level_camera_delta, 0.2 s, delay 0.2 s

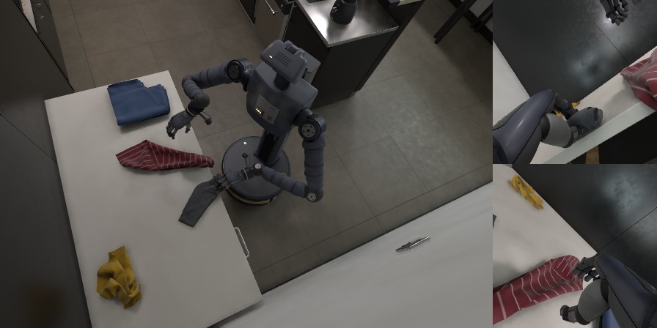R -189 1288 742, -16 98 -7, -82 -17 -55, 61, tips 15 9 124, 21 85 126, 4 85 125, -13 86 122, -28 88 109. L 15 1440 540, -69 66 -29, 61 75 26, 5, tips 17 -37 124, 22 -58 127, 6 -57 126, -12 -47 121, -27 -50 109. Base. Camera 2252, 10 90 42, 99 -11 0

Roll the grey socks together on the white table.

R500500500500500500499t500500500i500500500m500500500r500500500l500500500 L497483499513496471495t505457475i497530485m499515493r501504498l500501500 B500500500
